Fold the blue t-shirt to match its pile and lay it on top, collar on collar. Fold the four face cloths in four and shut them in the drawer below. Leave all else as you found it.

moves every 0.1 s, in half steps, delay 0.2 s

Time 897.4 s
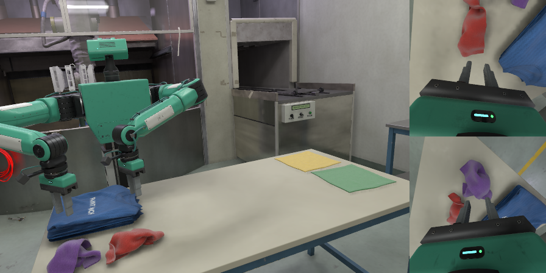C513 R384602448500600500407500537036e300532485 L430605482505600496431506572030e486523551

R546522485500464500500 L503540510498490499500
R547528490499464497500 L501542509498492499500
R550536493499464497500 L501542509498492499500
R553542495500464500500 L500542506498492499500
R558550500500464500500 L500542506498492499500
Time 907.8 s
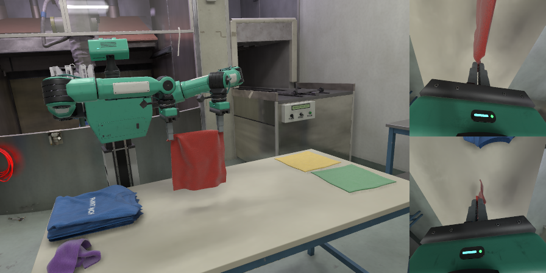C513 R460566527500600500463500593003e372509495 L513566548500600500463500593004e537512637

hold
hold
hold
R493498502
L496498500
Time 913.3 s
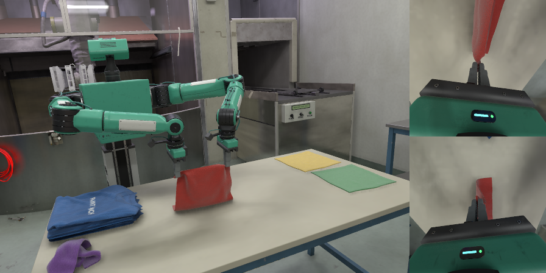C513 R465604513496599511464488592003e376534494 L517604534495599510463489592004e536523617

R512534462 L512532464
R512534462 L512532464503500499500
R512534464 L512534464
R512534464 L512534464e482522451
R512536464 L512534464
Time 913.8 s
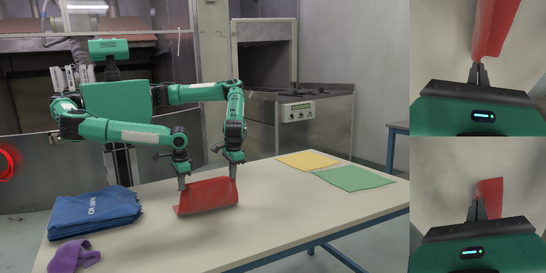C513 R469614503495599513464486592003e380541497 L522614524495599514463485592004e532529604

R511534466 L513534464
R509530469 L512530468
R507526475 L507526475
R505518481 L504518482
R502510488 L502510488
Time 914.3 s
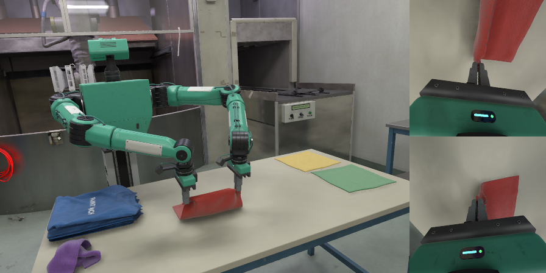C513 R473623494495599513464486592003e385547501 L525623514495599513463485592004e528535594

R500504496 L500502494
hold
hold
hold
R494496504498500499500 L496498505496500499500
R493496508494500498500 L495498509494500498500e505496510
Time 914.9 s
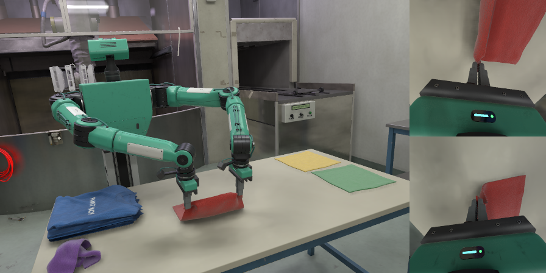C513 R474625492495599512464487592003e387548503 L526625513495599513463486592004e527536593

R492498514489502496500 L494496515491500496500e510490523
R490498520485502494500 L492496521485500494500e517492534
R486498525484500492500 L489498524481502493500e520492548
R483498528480500490500 L488498527479500492500
R484496530478500492500 L488496527478500492500
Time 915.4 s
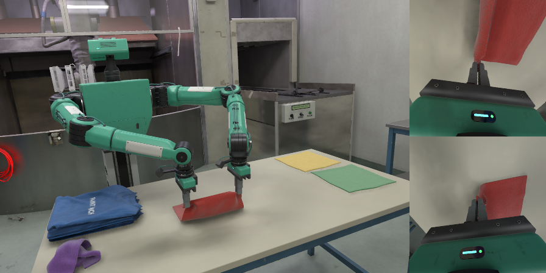C513 R473625495498600503464496593003e382545499 L525625516499600504463496593004e531533601

R484498530478500492500 L489498530478500492500
R486496531478500492500 L489498530476500491500
R486498531478500492500e503478499 L487498529476500491500
R484498530478500492500e504474501 L487498529478500492500e514498548
R485498529478500492500 L486498531478500492500
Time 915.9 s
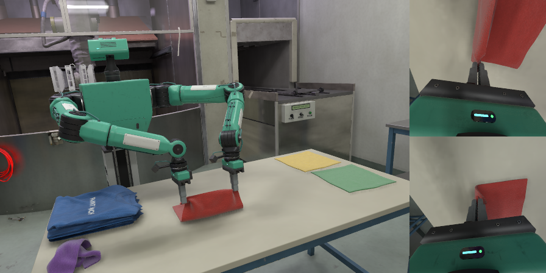C513 R469625503507598483464519592003e379538496 L522625523507598482464519591004e536532618

R485500529478500492500 L486498531478500490500
R484504530478500492500 L486504531478500490500
R485508533478500492500 L486508531478500492500
R485512533476500491500 L485512533476500491500
R486514531476500491500 L485516533476500491500
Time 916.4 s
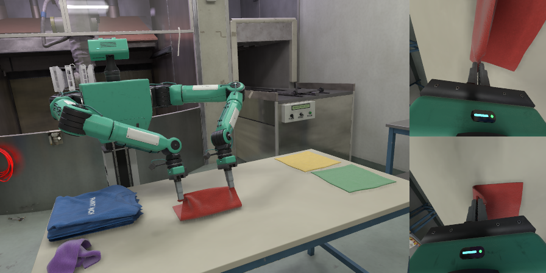C513 R466625511515592462467540585003e382534498 L519626531515592463466540585004e538534632

R484516532478500492500 L486518531478500492500
R484520532478500492500 L486518531478500492500
R484522530478500492500 L484520530476500489500
R484526530476500491500 L485524533476500489500
R486528531476500491500 L486526531476500491500
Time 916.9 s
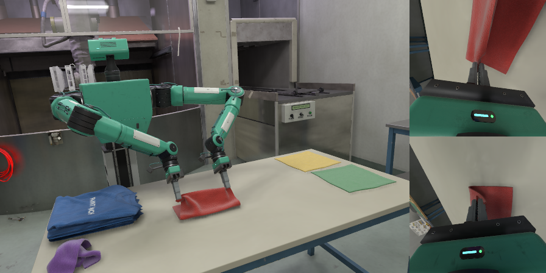C513 R463631520522580444471560574003e389538503 L516631540522580444470560574004e538542645

R487528529479500492500e521548525 L488526527479500492500
R489524524483500494500e508556518 L489524524483500494500
R490518515487500495500e505546515 L492518516487500495500
R492512510491500496500e505524510 L494512511491500496500
R495506507e507510509 L495504507
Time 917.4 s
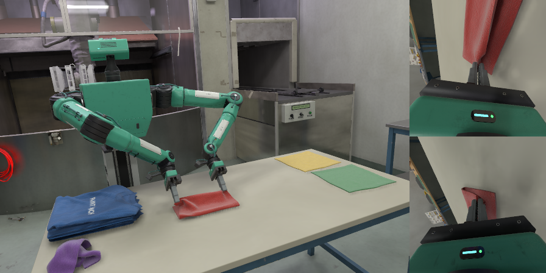C513 R460638527527566430476575562003e394549509 L513638547527567431475574562004e536549652

hold
L497498501499500497500
hold
hold
R497498501501500498517 L498498499500500500516
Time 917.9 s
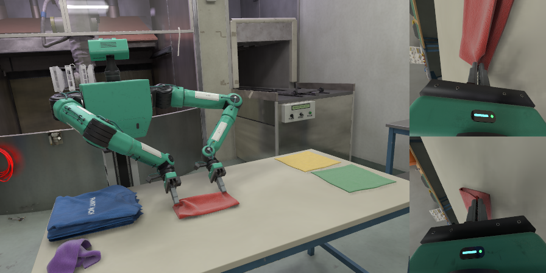C513 R460639528528564429476577560003e394550510 L512639548528564429476577560004e536550652

hold
hold
hold
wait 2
R495494509502500501500 L494492511502500501500
R490488520504500501500 L490486522504500501500
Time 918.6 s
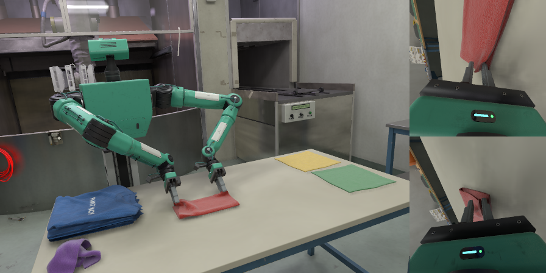C513 R460639528528564429477577560020e394550509 L512640548528564429476577560020e536550652

R485478533506500502500 L485478533506500502500
R483472540511500504500 L483472540511500504500
R485466533519500507500 L488466532519500507500e502464518
R489462517526500510500 L494462517526500510500
R493462508529500513500 L495460507530500511500
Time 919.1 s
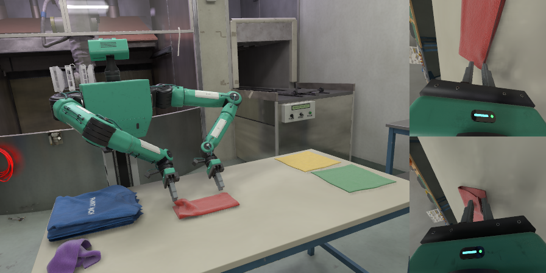C513 R457635535526570434474571565020e393547508 L509635556526570434474571565020e536544658

R495462507529500513500 L493462506530500511500
R496464509530500511500 L495464509530500511500
R496466505530500511500 L495466507530500511500
R498468499530500511500 L496468500530500511500
R501468492530500511500 L500468494532500512500
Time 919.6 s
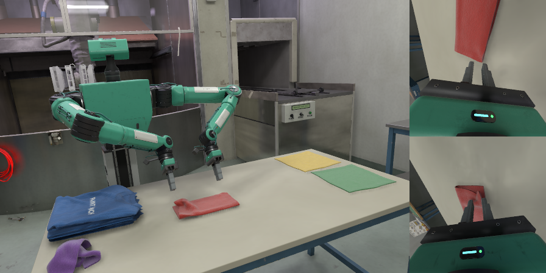C513 R456625538517588455468548582020e385541500 L509625558518588455468548581020e537537657

R504470484530500511500 L506470485532500512500
R506472479528500511500 L506470479530500511500
R506476479526500510500 L504474478526500510500
R506478479522500508500 L506478479522500508500e503484446
R504484484515500506500 L504484484515500506500e504486456
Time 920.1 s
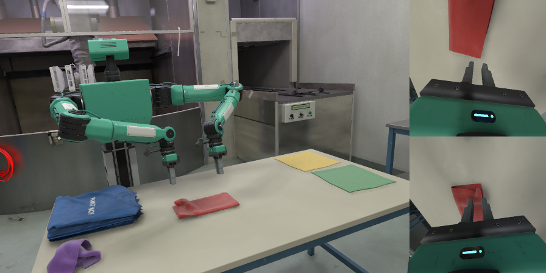C513 R457617534507598481464520591020e377540495 L510617554507598481464520591020e538532645

R502490490509500504500 L502490490509500504500
R499496497 L500494496506500502500
hold
R497498501
hold
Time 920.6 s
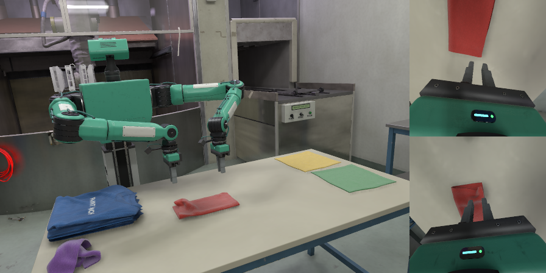C513 R458615531503600492463509593020e375540494 L511615551503600492464508593020e539530639

R496498499500500500516 L497498501500498500520
R490494492502498501500 L498498499500494500500
R483490483502492501500 L500498500500490500500
R473486470502486501500 L501500498501484503500
R462482458502480501500 L500500496501476503500
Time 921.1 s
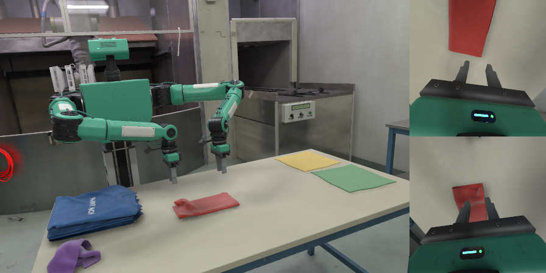C513 R457614529503600493461508592036e373539493 L511615551503600492460508591040e539530638

R453476448502474501500 L500500494503468503500
R446474439504470501500 L502502494502464505500
R443474436503468503500 L503504493502462505500
R443476436503468503500 L503506493502462505500
R443480436503466503500 L502508494502464505500
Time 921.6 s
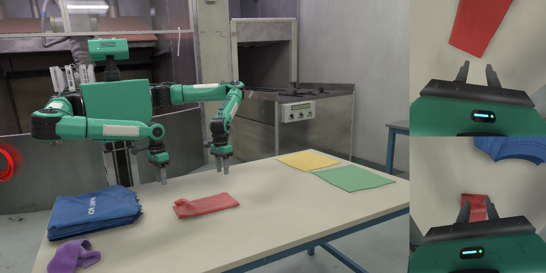C513 R445608514503600495439505579036e356535486 L512616549500600495435504576040e539531636

R441482435503466503500 L502510494502464505500e500500483
R442484433503466503500e434484488 L503510493502462505500
R442488433503466503500 L504510491502462505500
R444492434503468503500 L503512493502462505500
R443498436502468501500 L502514494502462505500
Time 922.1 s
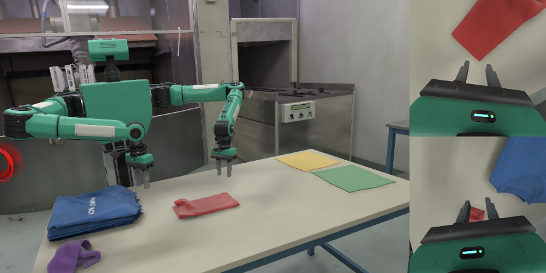C513 R430604496501600499417501556036e338531482 L514619547496600496412499548040e538532633

R444498434500466500500 L501514492502464505500
R444500434500464500500 L501514492502464505500
R444500434500466500500 L501516492502462505500
R446500435500466500500 L503518493502462505500
R447500437500466500500 L504520491502464505500
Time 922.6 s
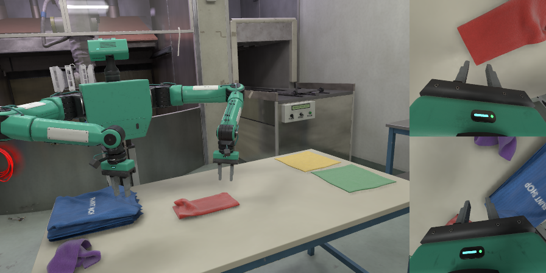C513 R415604478501600500404501528036e322531482 L515624544492600497401493515040e538535631

R447502437500466500500 L503524493502464505500
R445504436500466500500 L501530492502462507500
R447506437500466500500e474498505 L502536490502462507500e497512480
R455506444498470499500 L501534492502468505500e496514481
R463504452498476499500 L502528494500474504500e497516486
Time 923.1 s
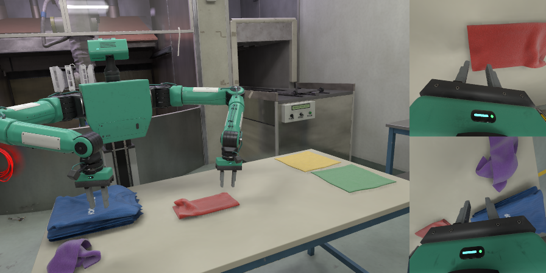C513 R401605460500600501400500496036e311531483 L516632542487599496403487479040e538538628

R470504465500482500500 L501522496501480503500
R480502480500488500500 L499514497499486502500
R490500492 L498512499
R496498499497498501500 L499516502500498500500
L499524502
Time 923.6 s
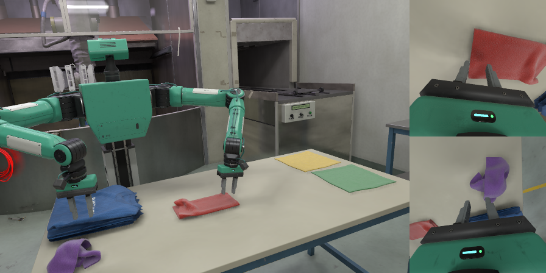C513 R394606451501600500402501481036e307532483 L516638540485599494408484464040e537541626

R499498502500500500500 L499530502
L499526502
L497518501
L497508501
hold
